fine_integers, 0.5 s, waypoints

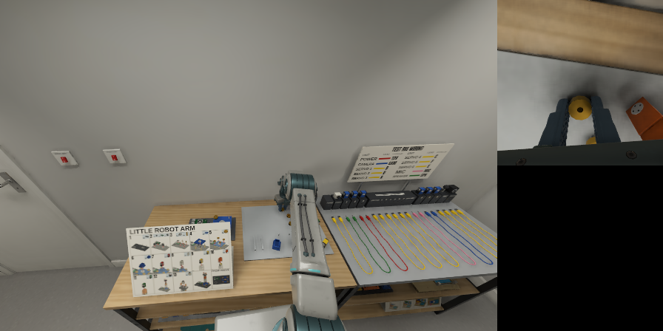R 693 -164 25, 0 0 -100, 19 -98 0, 24. Base. Camera 11 139 859, 81 -10 -57, -12 -99 0
69268,-16448,2454,-31263,-2981,26,2437,0,0,0

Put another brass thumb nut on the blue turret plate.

68587,-13879,6912,-30915,-5553,-3,0,2,0,-3
